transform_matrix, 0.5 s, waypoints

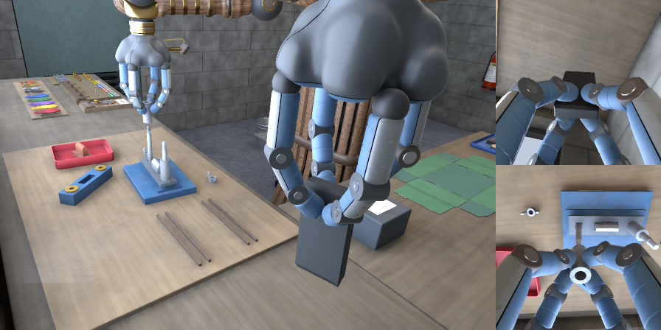R 648 -20 1075, 1 0 -100, 76 65 0, 18, tips 0 -17 179, 20 0 179, 0 20 180, -18 0 179. L 745 682 1192, 0 -1 -100, -88 47 0, 17, tips 0 18 178, 17 3 177, -4 -18 178, -19 -4 177. Base. Camera 990 857 1362, -56 -70 -44, -80 60 7
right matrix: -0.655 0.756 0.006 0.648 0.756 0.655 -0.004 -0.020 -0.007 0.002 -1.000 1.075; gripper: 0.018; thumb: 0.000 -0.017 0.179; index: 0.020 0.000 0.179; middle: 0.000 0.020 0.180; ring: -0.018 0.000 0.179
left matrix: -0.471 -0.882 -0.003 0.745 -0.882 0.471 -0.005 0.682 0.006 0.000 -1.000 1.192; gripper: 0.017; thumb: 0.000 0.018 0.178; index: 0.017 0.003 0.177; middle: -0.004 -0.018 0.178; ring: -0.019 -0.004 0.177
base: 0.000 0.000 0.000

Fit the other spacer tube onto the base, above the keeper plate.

right matrix: -0.655 0.756 0.001 0.648 0.756 0.655 0.003 -0.021 0.001 0.002 -1.000 1.040; gripper: 0.003; thumb: 0.000 -0.009 0.174; index: 0.007 -0.001 0.172; middle: 0.003 0.005 0.172; ring: -0.007 0.001 0.173
left matrix: -0.471 -0.882 -0.003 0.744 -0.882 0.471 -0.005 0.682 0.006 0.000 -1.000 1.194; gripper: 0.002; thumb: -0.003 0.002 0.169; index: 0.002 -0.011 0.168; middle: 0.011 0.002 0.166; ring: -0.002 0.011 0.166
